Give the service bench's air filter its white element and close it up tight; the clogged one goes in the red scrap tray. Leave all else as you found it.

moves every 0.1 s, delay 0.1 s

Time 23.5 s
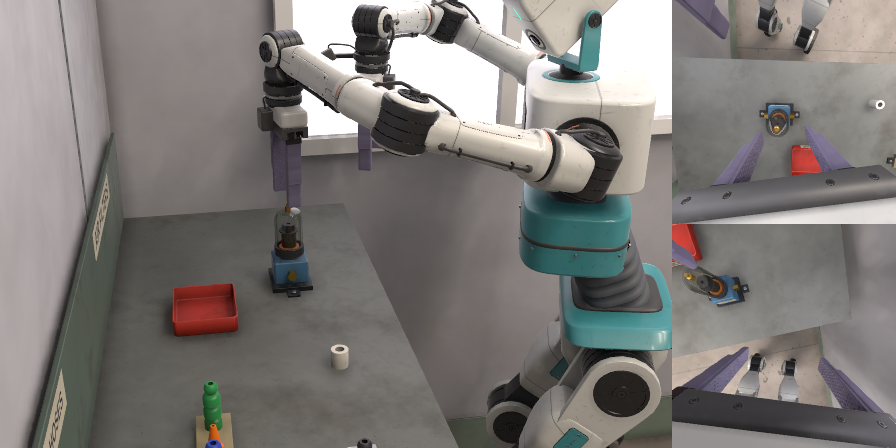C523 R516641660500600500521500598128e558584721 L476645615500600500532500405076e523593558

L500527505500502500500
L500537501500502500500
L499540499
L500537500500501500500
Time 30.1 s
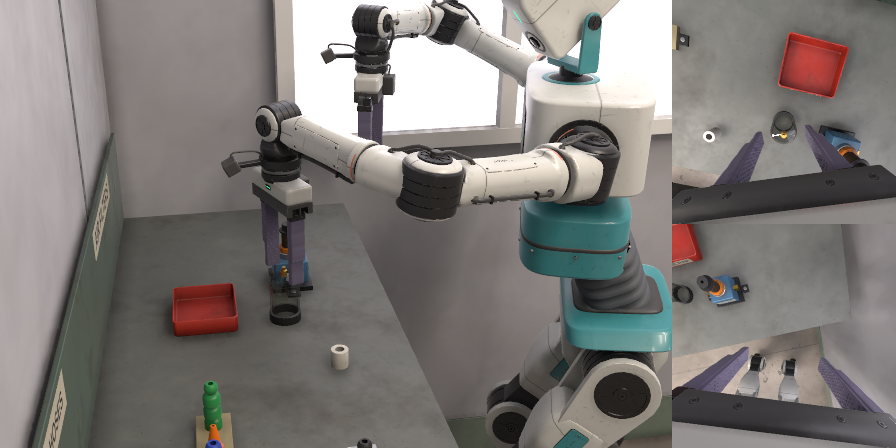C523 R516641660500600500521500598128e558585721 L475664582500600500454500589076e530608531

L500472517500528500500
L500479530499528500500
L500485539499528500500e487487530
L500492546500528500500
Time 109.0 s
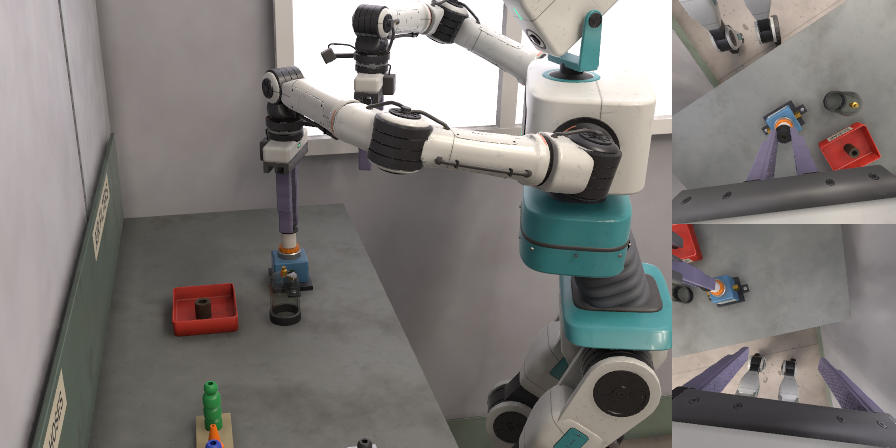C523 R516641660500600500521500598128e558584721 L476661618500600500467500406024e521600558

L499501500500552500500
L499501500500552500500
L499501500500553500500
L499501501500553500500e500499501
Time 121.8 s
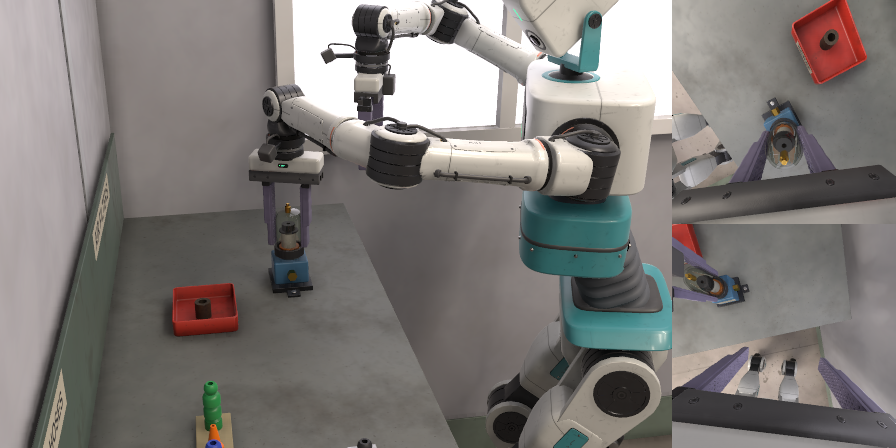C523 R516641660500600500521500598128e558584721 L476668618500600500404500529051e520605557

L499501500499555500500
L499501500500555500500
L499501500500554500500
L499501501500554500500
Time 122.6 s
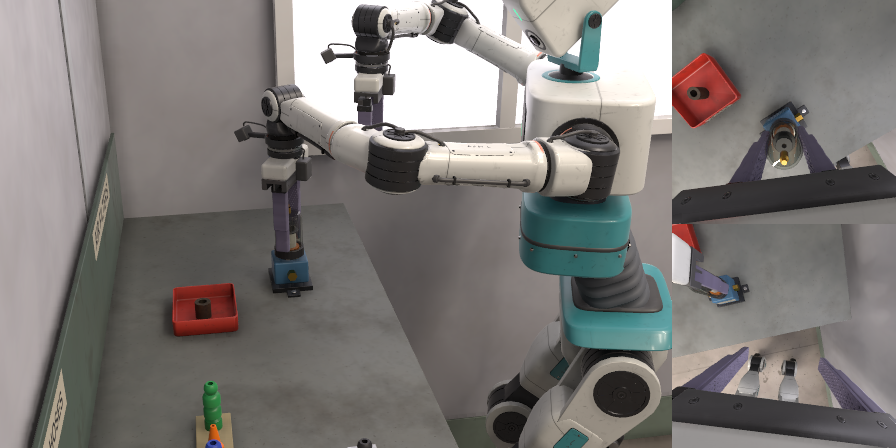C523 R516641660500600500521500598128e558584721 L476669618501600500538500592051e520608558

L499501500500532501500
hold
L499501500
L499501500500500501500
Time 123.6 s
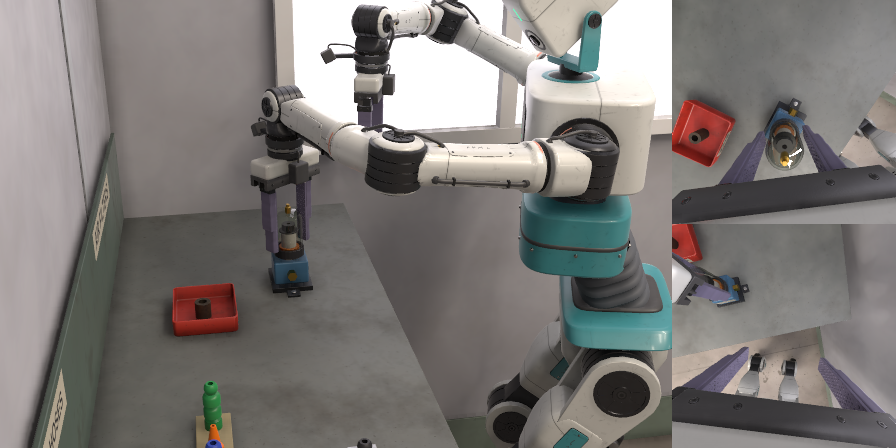C523 R516641660500600500521500598128e558584721 L475669618500600500570500571068e520608558

L500500500500496500500
L501499500500477500500
L501498500500456500500e502495497
L501499500500447500500
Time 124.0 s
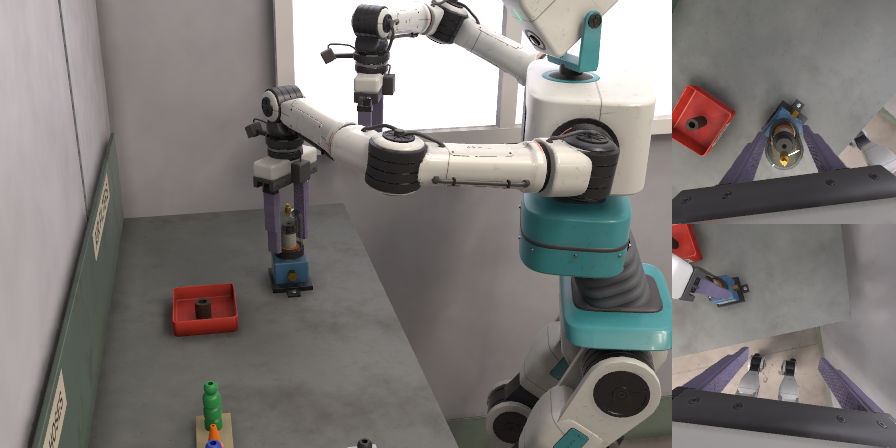C523 R516641660500600500521500598128e558584721 L476669618500600500551500586068e520608558

L500500500500446500500
L499500500500445500500
L500499500500445500500
L500499500500445500500
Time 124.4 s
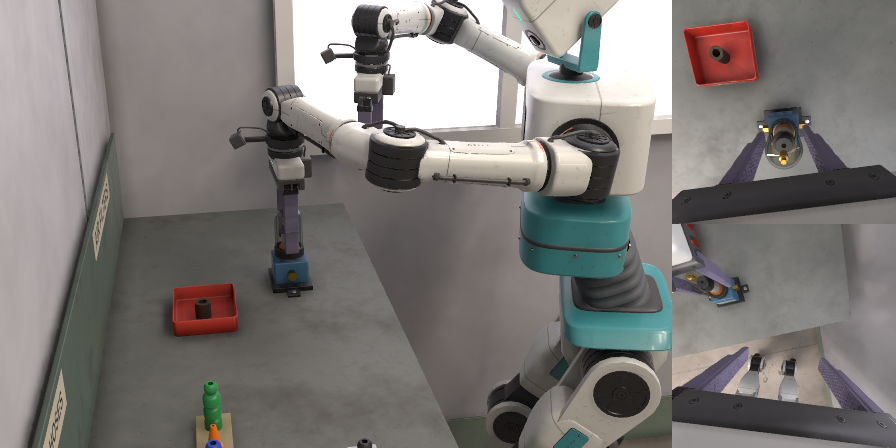C523 R516641660500600500521500598128e558584721 L476669618500600500471500596068e520607558

L500500500500445500500
L500500500500446500500
L500500500500446500500
L500500500500445500500
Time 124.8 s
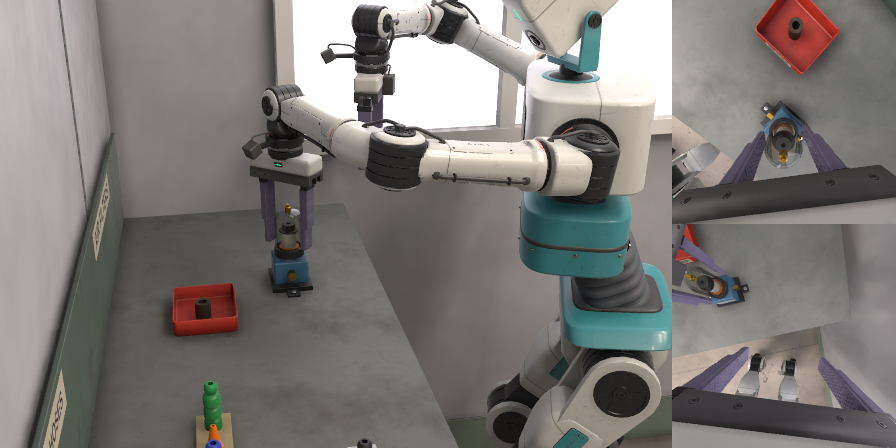C523 R516641660500600500521500598128e558584721 L476668618500600500410500543068e520606558

L500500500500445500500e501495499
L500500500500445501500
L500500500500445501500
L500500500500445500500
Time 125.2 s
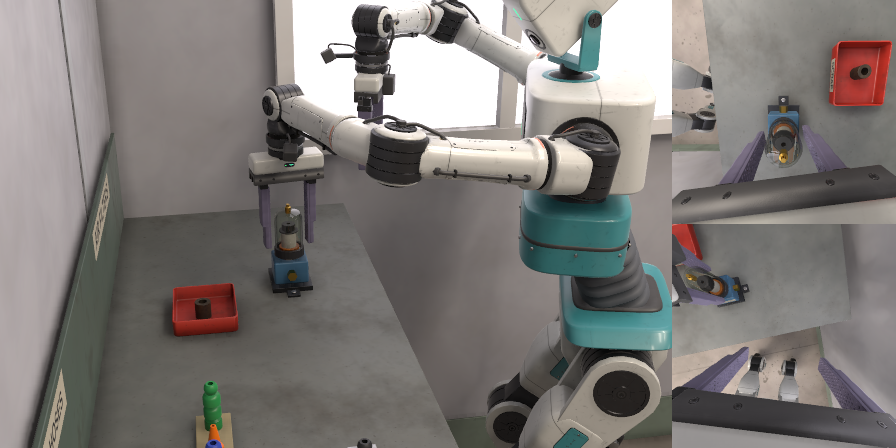C523 R516641660500600500521500598128e558584721 L476668618500600500408500461068e520605558

L500500500500446500500
L500500500500446500500
L500500500500445500500
L500500500500445500500
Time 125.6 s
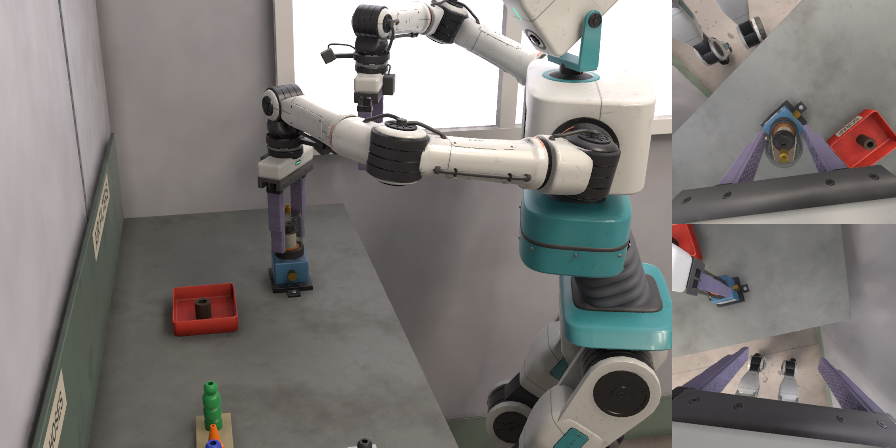C523 R516641660500600500521500598128e558584721 L476668618500600500467500406068e520604558

L500500500500445500500
L500500500500445500500e501494500
L500500500500446500500
L500500500500446500500
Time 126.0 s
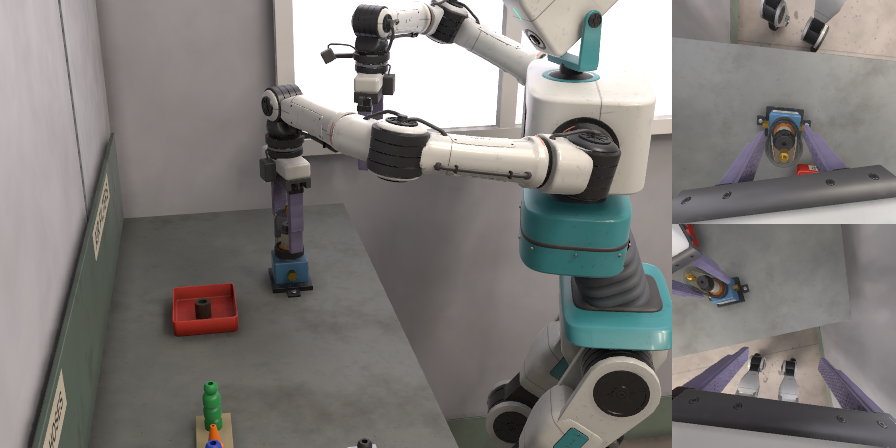C523 R516641660500600500521500598128e558584721 L476668618500600500548500412068e521603558

L500500500500445500500
L500500500500445500500
L501500500500445500500
L501500500500445500500
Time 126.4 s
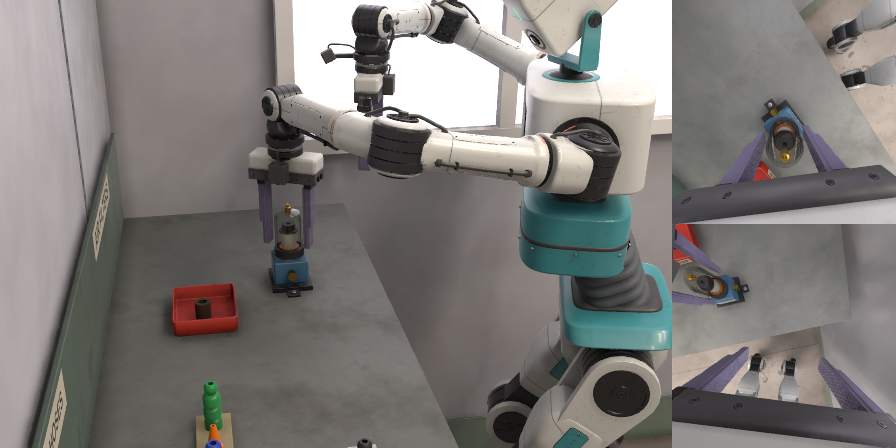C523 R516641660500600500521500598128e558584721 L476668618500600500597500477068e521602558

L500500500500449500500
L499500500500469500500
L499500500500489500500
L500500500
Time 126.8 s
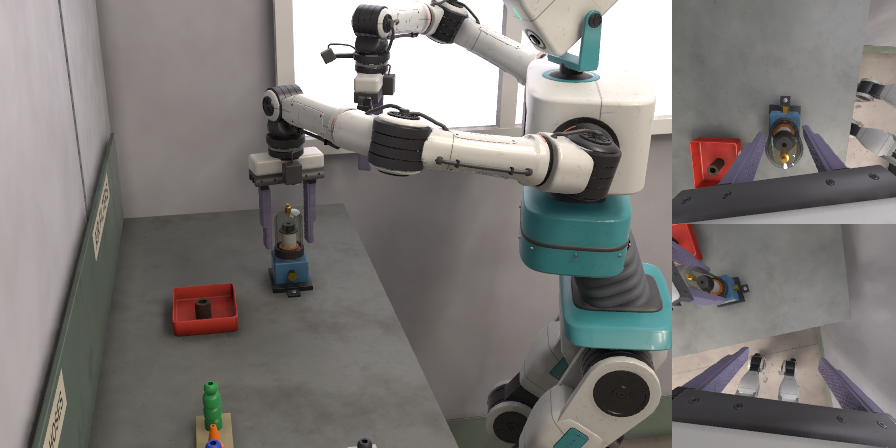C523 R516641660500600500521500598128e558584721 L476668618500600500594500535068e521601558

hold
L500500500500501500460
L500500500500501500460
L500500500500500500460
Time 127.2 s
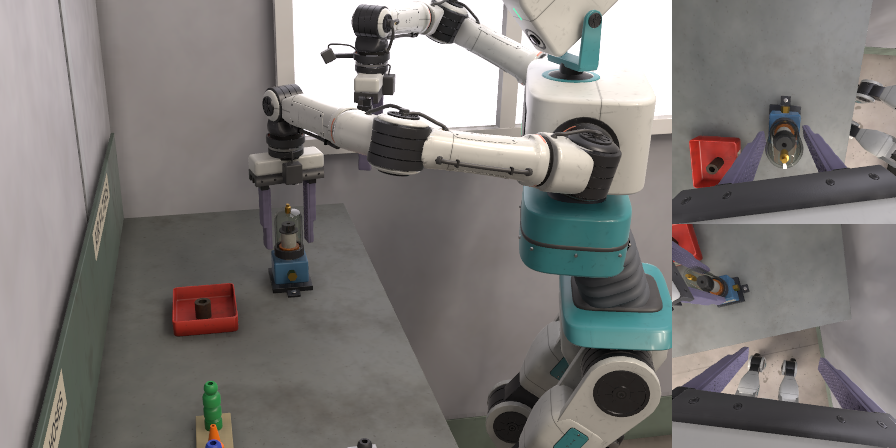C523 R516641660500600500521500598128e558584721 L476668618500600500594500535068e521601558

hold
hold
L500500500500500500460
L500500500500504500490
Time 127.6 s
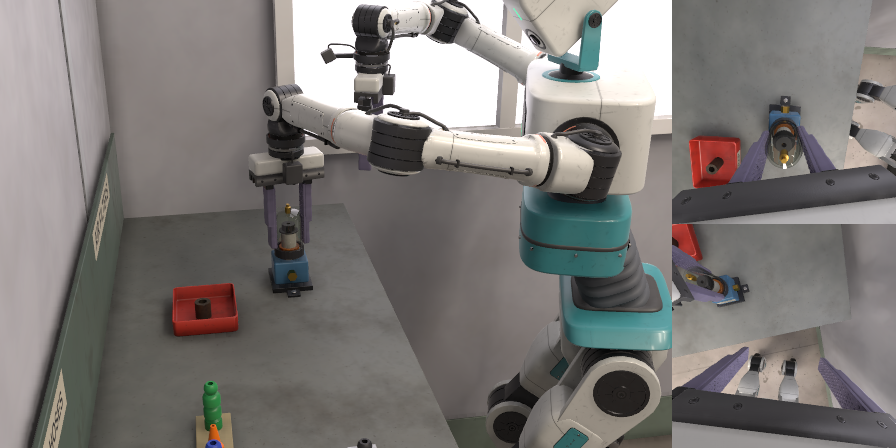C523 R516641660500600500521500598128e558584721 L476668618500600500593500536051e521601558

L500500500500523500490
L500501500500544500490
L500501500500553500500
L500501500500555500500
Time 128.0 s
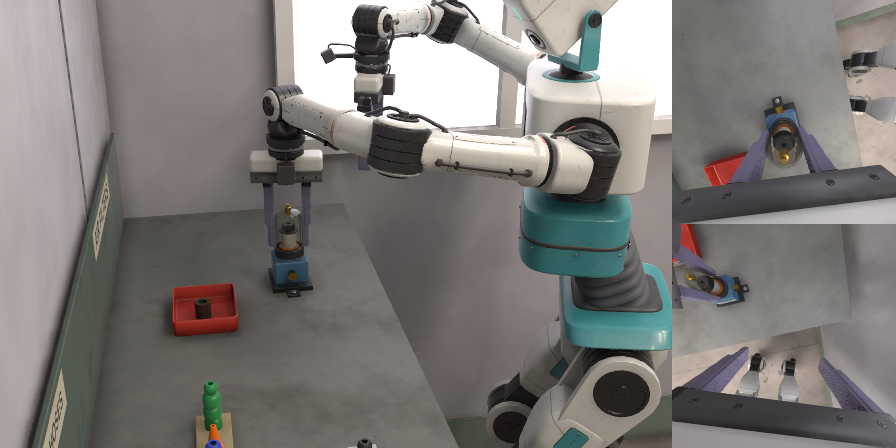C523 R516641660500600500521500598128e558584721 L476669618500600500600500491051e521601558

L499501500500555500500
L499501500500555500500e500500501
L499501500500555500500
L499501500500555500500
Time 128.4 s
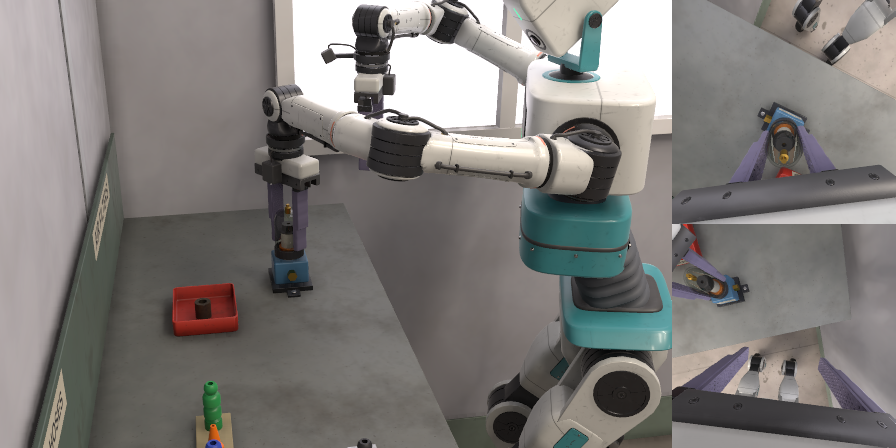C523 R516641660500600500521500598128e558584721 L476669618500600500560500420051e521603558

L499501500500555500500
L499501500500555500500
L499501500500554500500
L499501500500554500500
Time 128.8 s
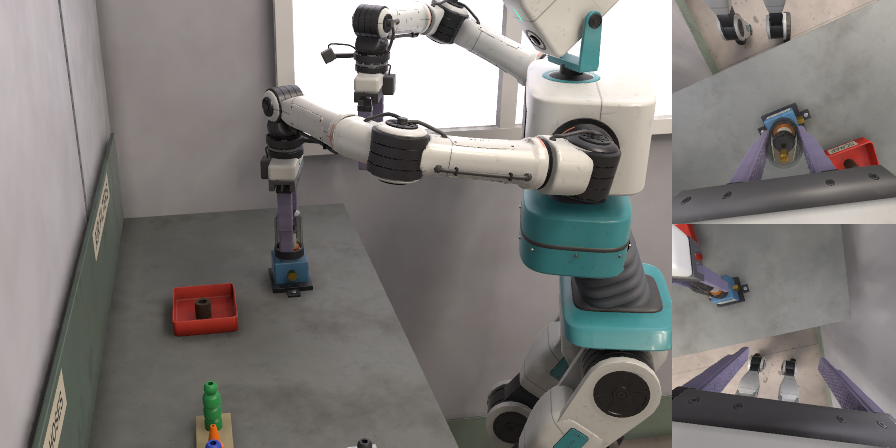C523 R516641660500600500521500598128e558584721 L476669618500600500481500402051e521604558

L499501500500555500500
L499501500500555500500
L499501500500555500500
L499501500500555500500
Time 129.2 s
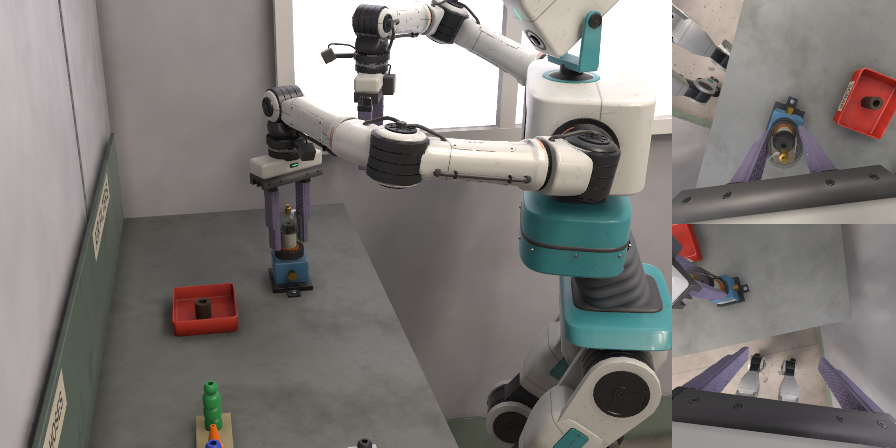C523 R516641660500600500521500598128e558584721 L476669618500600500415500448051e520605558

L499501500500555500500
L499501500500555500500
L499501500500555500500e500499500
L500501500500555500500
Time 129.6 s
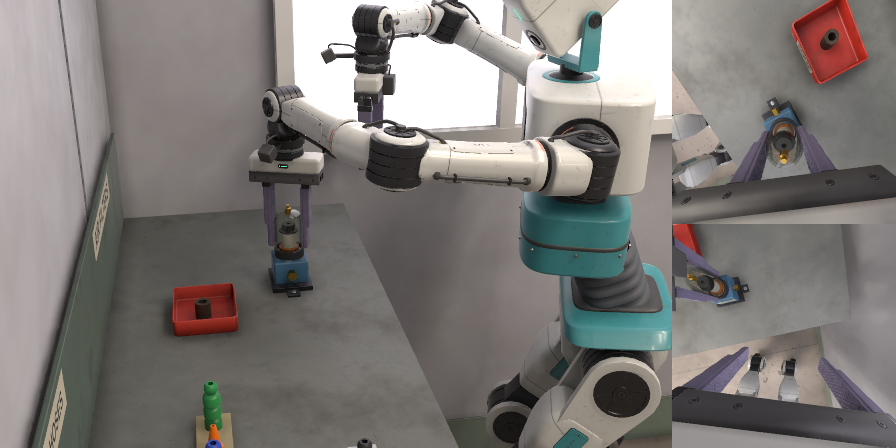C523 R516641660500600500521500598128e558584721 L476669618500600500404500529051e520607558

L500501500500555500500
L500501500500555500500
L500501500500554500500
L500501500500554500500
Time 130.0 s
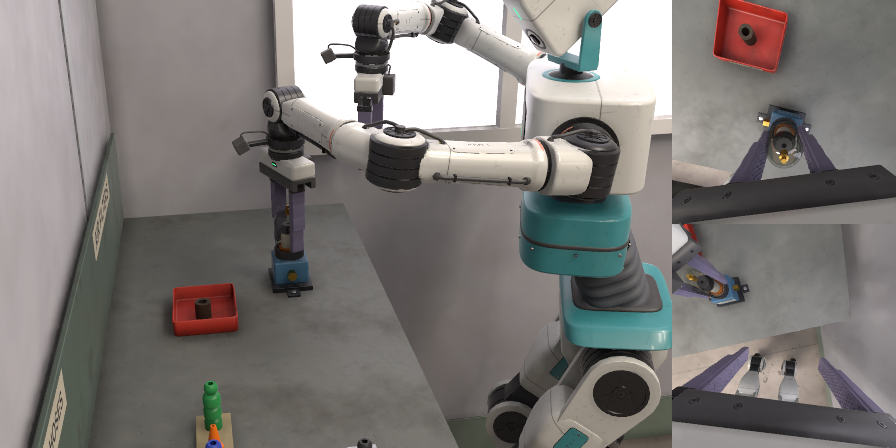C523 R516641660500600500521500598128e558584721 L476669618500600500457500590051e520607557

L500501500500555500500
L500501500500555500500
L500501500500555500500
L500501500500551500500
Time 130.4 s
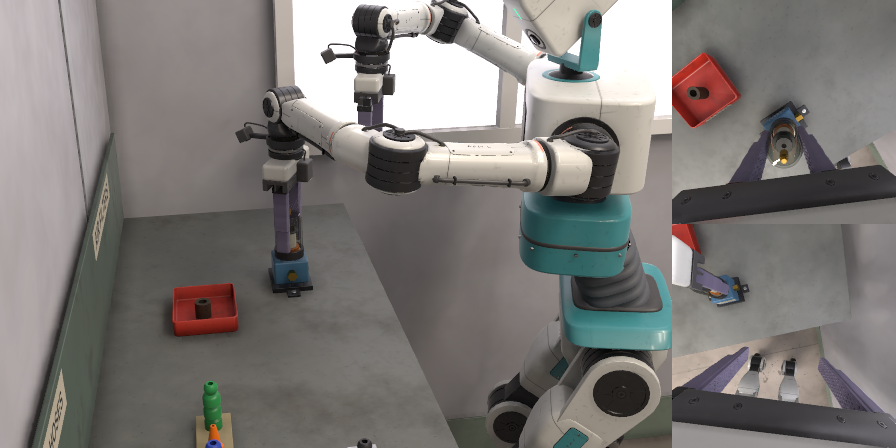C523 R516641660500600500521500598128e558584721 L476669618500600500538500592051e520608557

L500501500500532500500
hold
hold
L500501500500500500500
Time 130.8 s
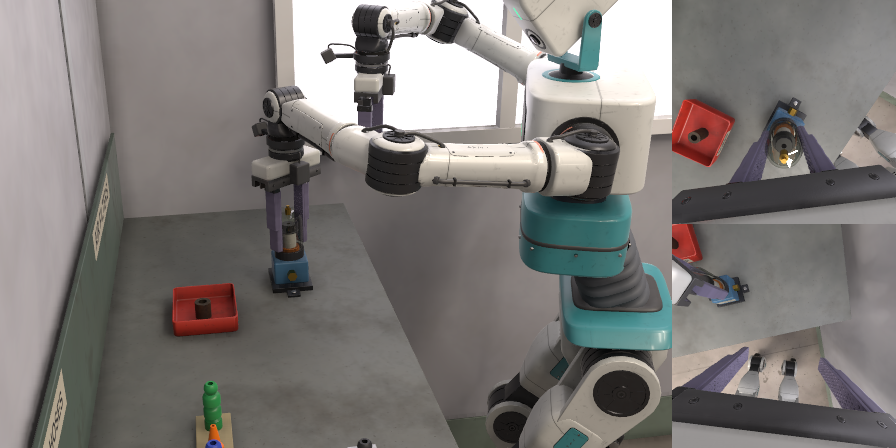C523 R516641660500600500521500598128e558584721 L476669618500600500570500571051e520608557

L500501500500500500517
hold
hold
hold
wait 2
